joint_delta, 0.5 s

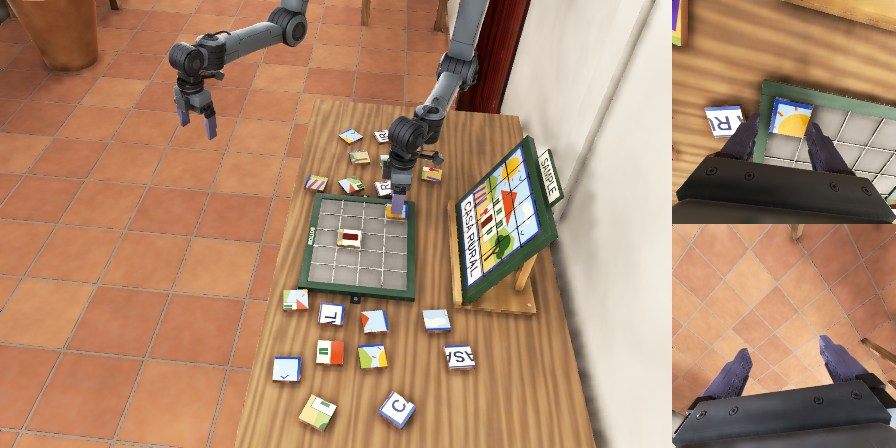R joints 19 1 6 81 -3 -101 -3, 540 -293 945, 0 0 -100, 0 100 0, 94. L joints -4 -4 12 101 -23 -97 -49, 404 280 890, 1 0 -100, 86 52 1, 66. Torso joints 586. Base. Camera 1393 754 1873, -59 -39 -71, -58 81 3

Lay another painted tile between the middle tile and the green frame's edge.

L396514381604561492680500 B500500500
